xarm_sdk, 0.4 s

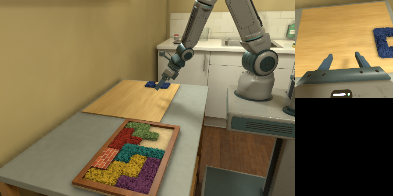R 517 -5 88, 57 1 -82, 3 -100 0, 73. Base. Camera 222 1031 469, 31 -87 -39, -95 -32 -2
arm.set_servo_cartesian([516.7, -4.5, 87.7, 179.8, -35.0, 1.7])
arm.set_gripper_position(566)
base.move(0.0, 0.0, 0.0)

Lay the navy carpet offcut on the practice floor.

arm.set_servo_cartesian([536.3, -111.0, 87.9, 179.7, -34.4, 1.3])
base.move(0.1, 0.0, 0.0)
